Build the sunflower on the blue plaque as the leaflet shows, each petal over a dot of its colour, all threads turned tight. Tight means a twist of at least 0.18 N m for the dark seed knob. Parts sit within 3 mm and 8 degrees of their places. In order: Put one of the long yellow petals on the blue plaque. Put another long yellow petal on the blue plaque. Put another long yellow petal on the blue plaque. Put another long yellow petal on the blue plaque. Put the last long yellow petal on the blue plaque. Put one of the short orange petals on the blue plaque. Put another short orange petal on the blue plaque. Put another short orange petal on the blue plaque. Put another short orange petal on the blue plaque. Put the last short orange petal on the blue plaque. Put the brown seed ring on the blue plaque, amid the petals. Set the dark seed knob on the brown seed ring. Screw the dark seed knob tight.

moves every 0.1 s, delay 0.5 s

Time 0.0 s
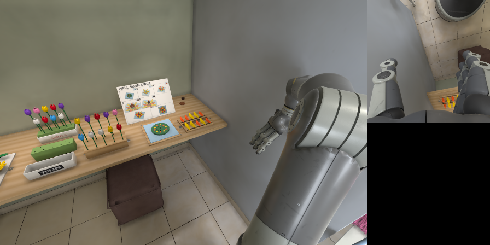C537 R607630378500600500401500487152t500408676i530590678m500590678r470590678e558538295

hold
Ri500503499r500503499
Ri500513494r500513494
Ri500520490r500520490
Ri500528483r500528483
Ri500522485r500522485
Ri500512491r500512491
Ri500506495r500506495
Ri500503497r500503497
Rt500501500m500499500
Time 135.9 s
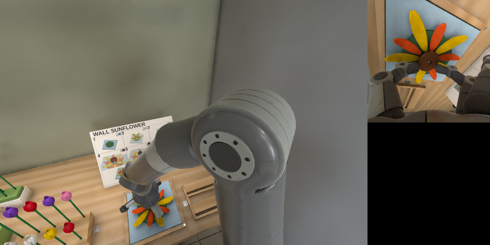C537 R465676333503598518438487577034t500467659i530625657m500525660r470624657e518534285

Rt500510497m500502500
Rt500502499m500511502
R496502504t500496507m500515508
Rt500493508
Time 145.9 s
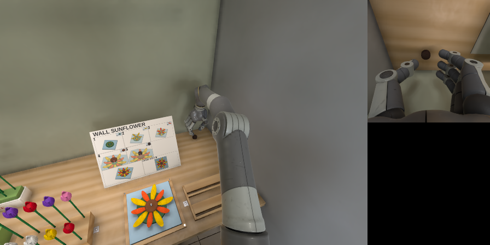C537 R520668452491599509407494463043t500465675i530531678m500532678r470531678e538585349

hold
hold
hold
R500501499
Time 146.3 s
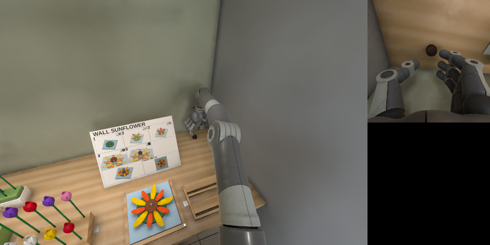C537 R521674459490599510410495457045t500465676i530533678m500533678r470533678e537597354

R500502496
R499505492
R498510489
R497514488
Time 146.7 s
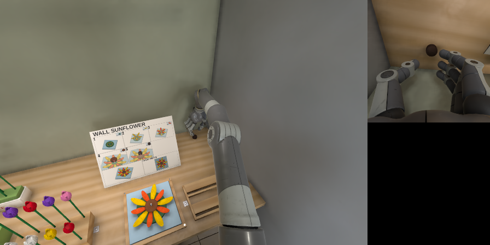C537 R521674459490599511410496457046t500465676i530533678m500533678r470533678e537597354

R498516492
R499514498
R500511500
R500507500
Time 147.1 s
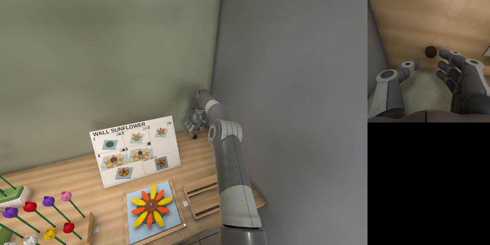C537 R520676457490599511410496457046t500465676i530533678m500533678r470533678e538593353

R500503499
R500503500
hold
R501502500i500501501
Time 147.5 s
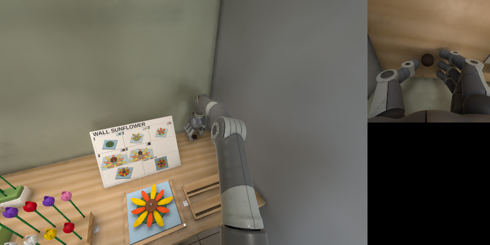C537 R520682454490599511410496457046t500465676i530533678m500533678r470533678e539590352

hold
Ri500502501
Rt500504500i500497501m500496500r500497500
Rt500512500i500489500m500488500r500489500
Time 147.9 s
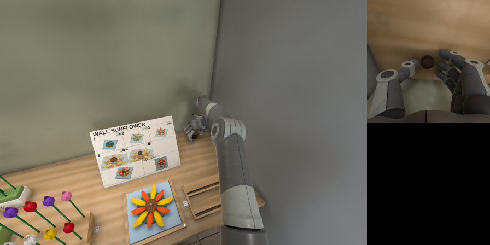C537 R520684454490599511410496457046t500465676i530533677m500533678r470533678e539591352

Rt500512500
Rt500501500i500499500m500499500r500501500
Rt500504498i500498499m500499499r500500499
Rt500509496i500497499m500495498r500498499
Rt500513496i500494499m500492498r500494499
Rt500511497
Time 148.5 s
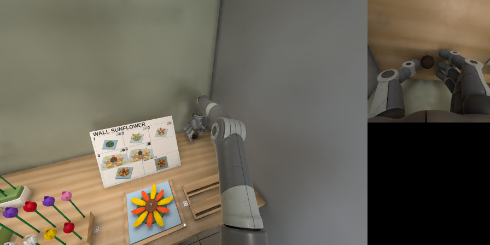C537 R520684454490599510410495458038t500468676i530531678m500530678r470530678e539591352

Rm500490497r500496499
R500500500t500510497i500497500m500487497r500497499
R500497500
R500491500t500509498i500497500r500498500
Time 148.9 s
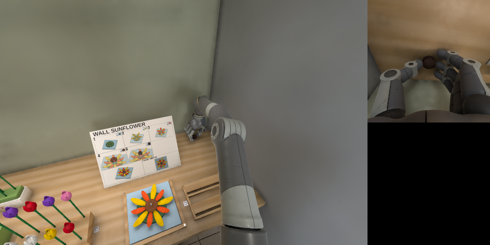C537 R520684454490599510410495457030t500474675i530527677m500527678r470526677e539591352

R500483500
R500470499
R500458496500499500500t500509497i500498499m500485496r500498500
R502451484500494500500
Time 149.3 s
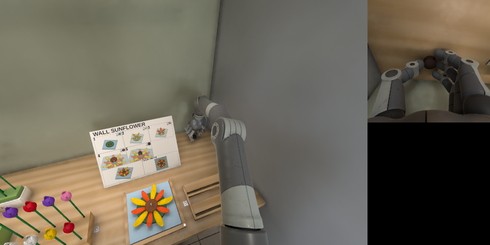C537 R520684454490599511410496457028t500477674i530521677m500528678r470520676e539591352

R503452469499489499500
R500458456498485498500
R495465447498482498500
R489477442498479498500
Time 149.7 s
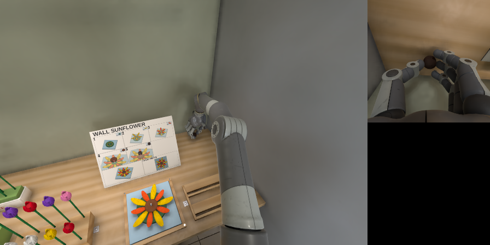C537 R520676454490599511410496457028t500477675i530519677m500528679r470519676e539588350

R483487439498477498500
R477496438497477499500
R473499439497477499500
R470500441498477499500
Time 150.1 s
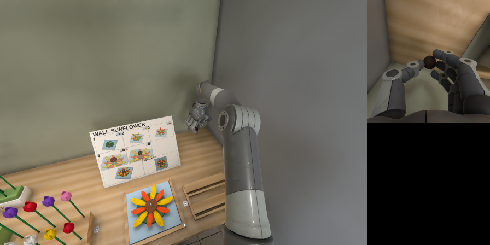C537 R520656442490599509417497444028t500477675i530517676m500528679r470517676e542569339

R467501442498477499500
R465501443497476500500
R464500444497476501500
R464500444497477501500
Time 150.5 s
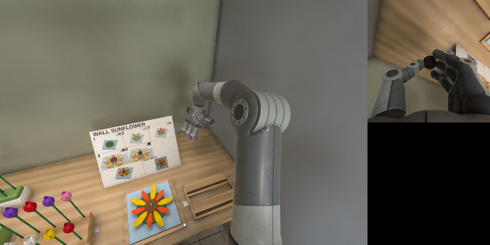C537 R513649415491599505439498420028t500477675i530517676m500528679r470517676e544551321

R463500445497477501500i500499500m500484495
R464503448498478501500
R467508450498479501500e502496490
R468515449497479502500e509501501
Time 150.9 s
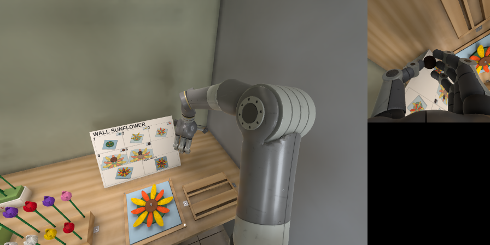C537 R499649390491600500471497404028t500477675i530517676m500528679r470517676e541541307

R468526448497478502500e508504510
R468533448498479502500e510509523
R473534453498481503500e516516535
R482528465498486503500e516519536
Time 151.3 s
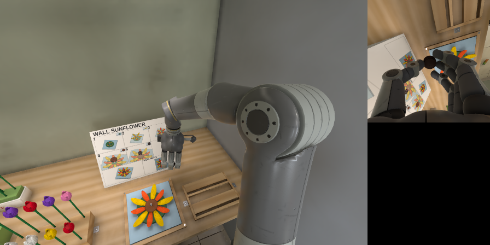C537 R484649366492599494505495400028t500477675i530517676m500528679r470517676e537536295

R490518481499493502500e510515526
R495511492500497501500e505508514
R499507497
R501504500
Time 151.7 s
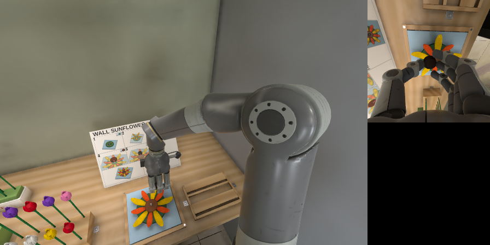C537 R470660343493599489537492408028t500477675i530517676m500528679r470517676e540538300

R500502501
hold
hold
hold
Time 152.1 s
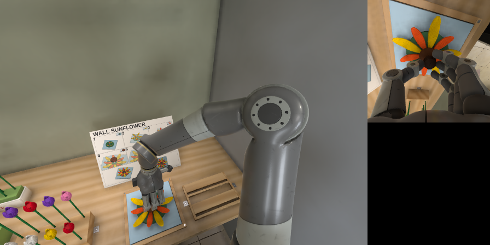C537 R464669332492599487550492414028t500477675i530517676m500528679r470517676e544544311

R499502501499500500500
R498504502499500499500
R498504501499500499500
R499503500
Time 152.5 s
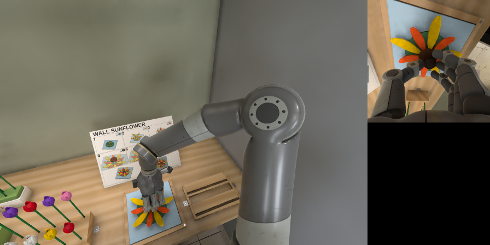C537 R464670332492599486550492414028t500477675i530517676m500528679r470517676e544544312

R501502499
R502502500
R501503500
R500503500
R499503500
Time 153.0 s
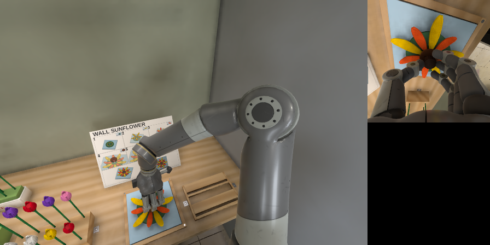C537 R463672333493599485550491414028t500477675i530517676m500528679r470517676e543546314

R500503500
hold
R500502499
hold
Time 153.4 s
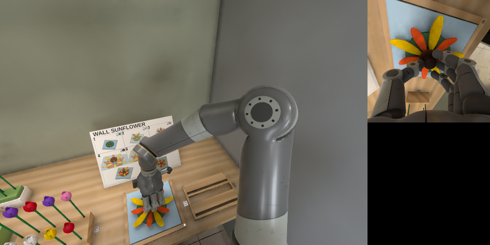C537 R463673333493599485550491414028t500477675i530517676m500528679r470517676e543546315

hold
R500502499505516494500
R500502498508533488500
R500501498506544490500
R502501499502551496500
R502501499500554500500
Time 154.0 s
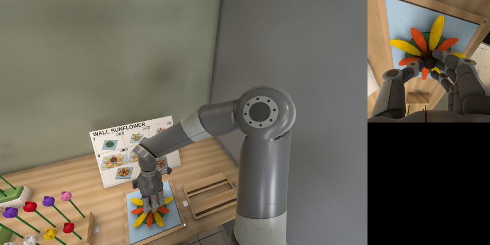C537 R463673333493599485550491414027t500477675i530517676m500528678r470517676e542546315

R502502499500555500500
R502502499500554500500
R501501499500553500500
R501501498500551499500
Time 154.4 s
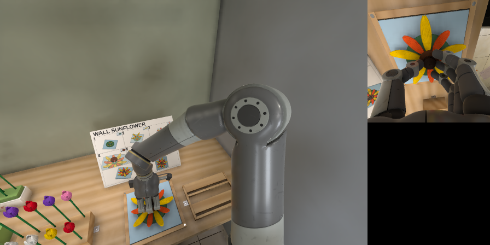C537 R464673333500600493519493402028t500476675i530517676m500527678r470517676e534541308

R501502498500550499500
R500502498500549500500
R500501498500549500500
R500501499500548500500
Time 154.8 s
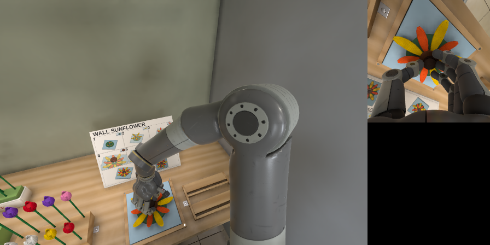C537 R464674332496600495434494425028t500476675i530517676m500527678r470517676e530537299

R499502499500546500500
R499502499500545500500
R499501499500546500500
R499502499500546499500
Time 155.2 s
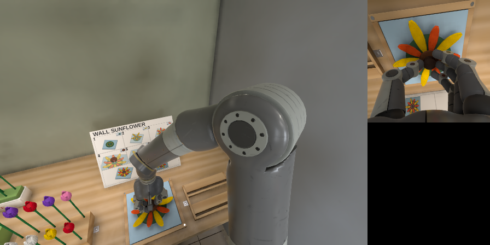C537 R464674332494600499402494482028t500476675i530517676m500527678r470517676e526535292

R499502499500545500500
R499501500499545500500
R499502500499546500500
R498502500500547500500
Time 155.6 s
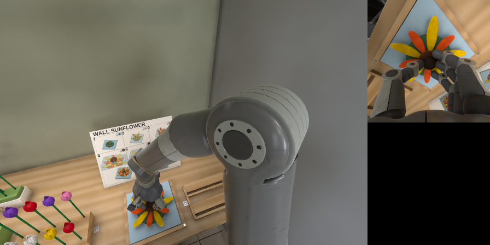C537 R464674331495600503419494558028t500476675i530517676m500527678r470517676e523534288

R498501500500547500500
R499502501500548500500
R499502501500549500500
R499501501500550500500
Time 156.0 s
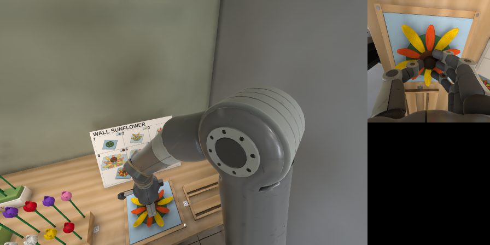C537 R464673331498600506474494596028t500476675i530517676m500527678r470517676e520534286

R499502502500552500500
R499502502500553500500
R500502502500554500500
R500502502500554500500
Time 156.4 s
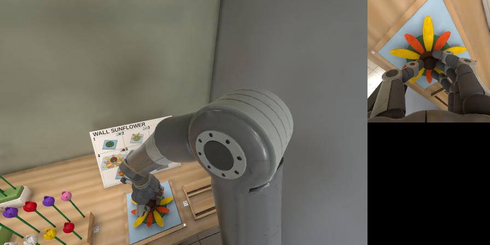C537 R463674331502600505544494590028t500476675i530517676m500527678r470517676e517535285

R501502502500554500500
R501501502500550500500
R501502501500544500500
R501502501500530500500
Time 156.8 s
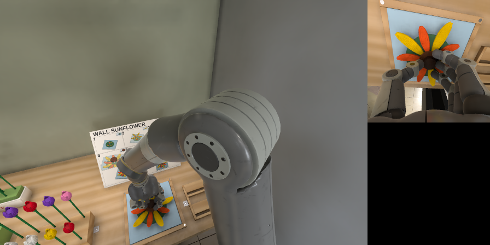C537 R463674332505600502594494533028t500476675i530517676m500527678r470517676e514535286

hold
R501502500500503500500
hold
Rt500509498
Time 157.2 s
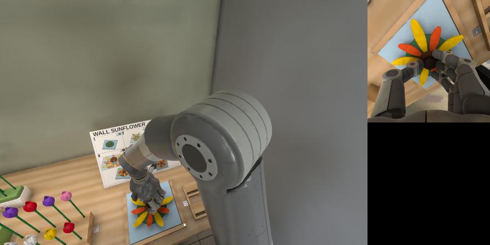C537 R463674332505600497589494455028t500476675i530517676m500527678r470517676e512536286

Rt500504499m500493498
Rt500499500m500500501
Rt500499500i500502500m500502500r500502500
Rt500497500i500503500m500503500r500503500
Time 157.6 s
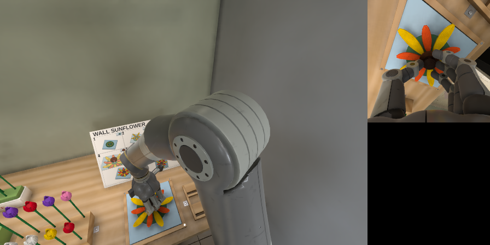C537 R463674332504600496574494433028t500476675i530517676m500527678r470517676e511536286

R500501500t500496500i500505500m500504500r500505500
Rt500492500i500510501m500507500r500510501
Rt500493500i500511502m500504500r500511502
Ri500509502m500501500
Ri500506501m500498500r500505501
Rr500503500
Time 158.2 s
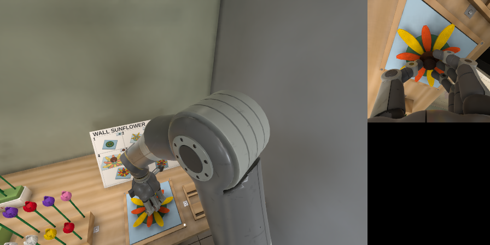C537 R463674332505600496574494433033t500473676i530518676m500530678r470519676e511536286

R501500499500490500500r500502500
R502499498500474500500
R501499499500459500500
R500499500500450500500
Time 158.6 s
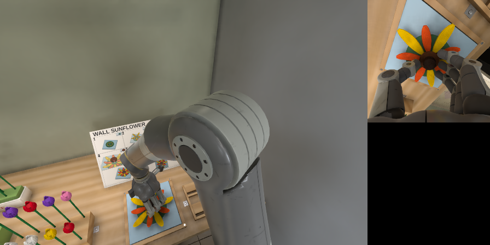C537 R463674332505600496574494433044t500466676i530529678m500534678r470530678e511536286

R500500499500447500500
R501500499500446501500
R501500499500446501500e509498502
R500500500500447500500
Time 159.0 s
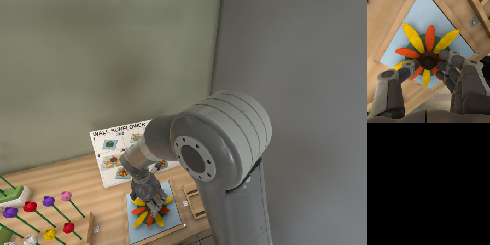C537 R464674332505600497589494455043t500466676i530532678m500532678r470532678e512536286

R500500500500448500500
R501500499500449500500
R501499500500450500500
R501499500500452500500
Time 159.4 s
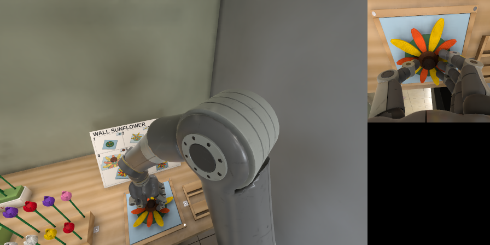C537 R464674332505600502594495535043t500466676i530532678m500532678r470532678e514535286

R501500500500453500500
R500500500500453500500
R500500500500454500500
R500500500500454500500
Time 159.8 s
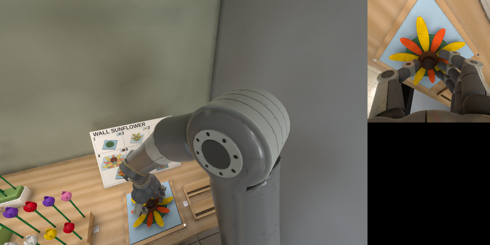C537 R464674332502600505540494591043t500466676i530532678m500532678r470532678e517535286

R501500500500454500500
R501500500499455500500
R501500501499455500500
R500500501500454500500
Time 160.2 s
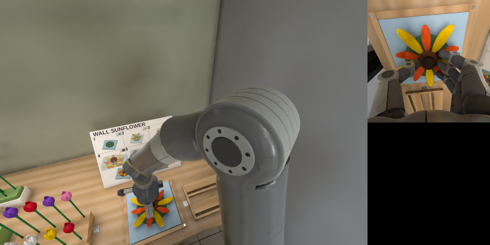C537 R464674331498600506469494595043t500466676i530532678m500532678r470532678e520534286

R500500501500453500500
R500500500500453500500
R500500500500452500500e509504514
R500500500500451500500
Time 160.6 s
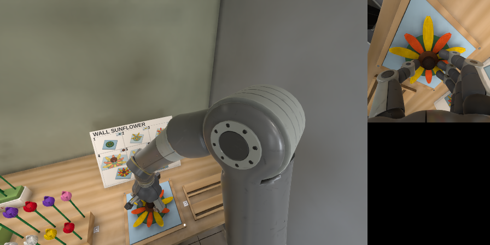C537 R464674331495600503415494553043t500466676i530532678m500532678r470532678e523534288

R500500501500450500500
R500500501500449500500
R500500500500448500500
R500500500500446500500
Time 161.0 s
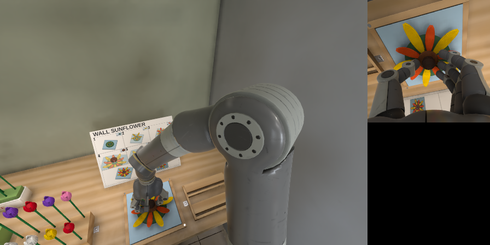C537 R464674332494600499402494484043t500466676i530532678m500532678r470532678e525535292

R499500500500446500500
R499500500500446500500
R500500500500447500500
R500500500500453500500
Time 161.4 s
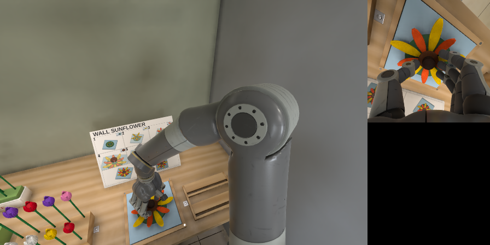C537 R464674332497600495441494419043t500466676i530532678m500532678r470532678e529537299

R499500500500464500500
R500500500500482500500
R500500500500495500500
hold
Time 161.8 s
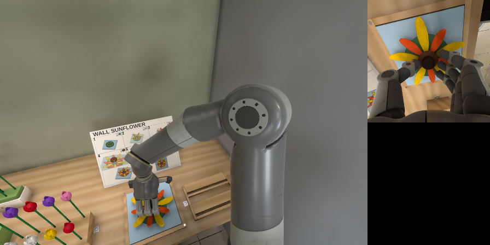C537 R464674332501600494520494402043t500466676i530532678m500532678r470532678e533541306

hold
Rt500505500i500495500m500494500r500495500
R500500501t500508500i500493500m500492500r500493500
Rt500503500i500499500m500499500r500499500
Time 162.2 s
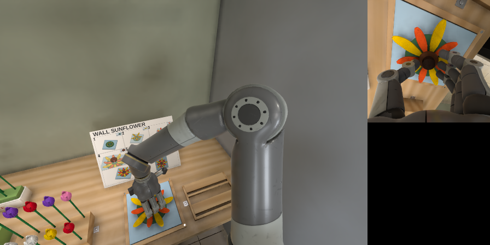C537 R464674332503600495560494420043t500466676i530532678m500532678r470532678e535543311

R499500501500503500500t500502500i500498500m500498500r500498500
R500500501500517500500t500504500i500496500m500500499r500496500
R501500500500533500500i500496500m500499500
R501500500500545500500t500504500i500496500r500496500
R502500500500552500500t500499500i500496500r500496500
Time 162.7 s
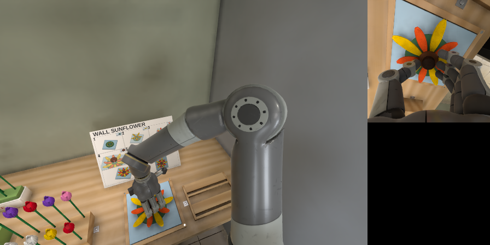C537 R464674332503600495560494420039t500468676i530530678m500530678r470530678e535543311

R502500500500555500500t500503499i500499500m500498500r500499500
R502500500500555500500t500508497i500498499m500495498r500498499
R502500499500554500500t500512496i500497498m500493498r500497498
R502500499500553500500t500510497i500497499r500497499
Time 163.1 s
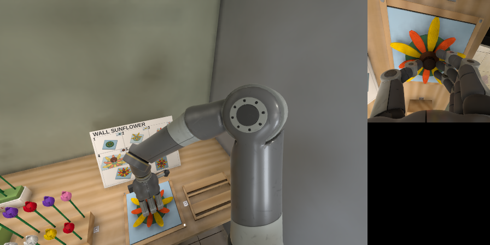C537 R463674332502600495537494407032t500473676i530525678m500528678r470524678e534542309

R501500498500552500500t500510497m500492498r500497499
R500500498500551500500i500498500r500498500
R500500498500549500500m500491498
R500500498500548500500
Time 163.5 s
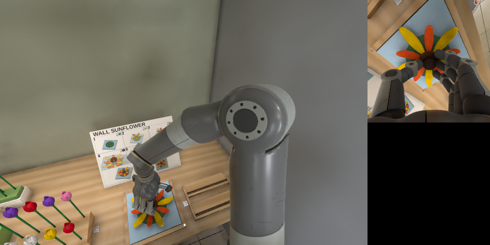C537 R464674332497600495457494410031t500474675i530522677m500528678r470522678e530539302

R499500499500546500500r500499500
R499500499500545500500m500490498
R499500499500545500500
R499500499500544500500
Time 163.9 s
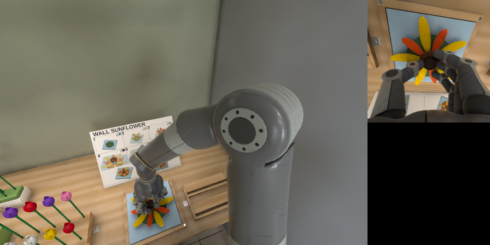C537 R465674332495600498405494468029t500476675i530519676m500529678r470518676e527536294

R499500500500544500500
R499500500500544500500
R499500500500545500500
R499500500500545500500
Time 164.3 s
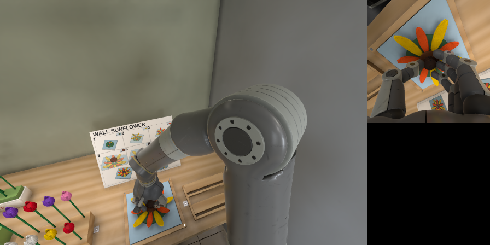C537 R464674331495600502408494538029t500477675i530518676m500529678r470517676e524534289

R499500500500545500500
R499500500500546500500
R499500501500547500500
R499500501500549500500
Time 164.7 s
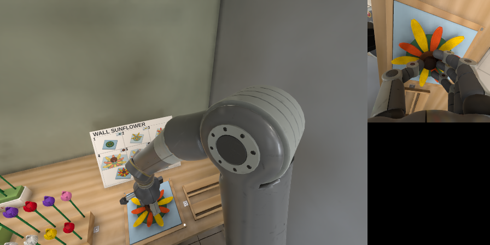C537 R464674331497600505452494588029t500477675i530518676m500529678r470517676e521534286

R499500501500550500500
R500500501500552500500
R500500501500553500500
R500500501499554500500
